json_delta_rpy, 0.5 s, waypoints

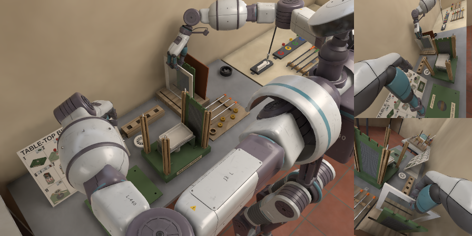R 735 -47 239, -1 -1 -100, 0 100 -1, 0, tips 21 47 153, 29 67 154, 6 68 155. L 458 519 427, 0 0 -100, -71 71 0, 119, tips 22 14 152, 30 -130 154, 6 -130 154. Base. Camera -192 769 1241, 50 -43 -75, -66 -75 0

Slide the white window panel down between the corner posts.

{"right": {"position": {"x": -5.9, "y": -1.4, "z": 71.9}, "rotation": {"roll": 0.0, "pitch": 0.1, "yaw": -0.1}, "thumb": {"thumb_x": 3.3, "thumb_y": 22.7, "thumb_z": -8.8}, "index": {"index_x": 0.2, "index_y": -13.2, "index_z": -5.6}, "middle": {"middle_x": 0.3, "middle_y": -8.9, "middle_z": -4.1}}, "left": {"position": {"x": -0.5, "y": 0.0, "z": 0.5}}, "base": {"forward": -0.2, "left": 0.4, "turn_left": 0.0}}
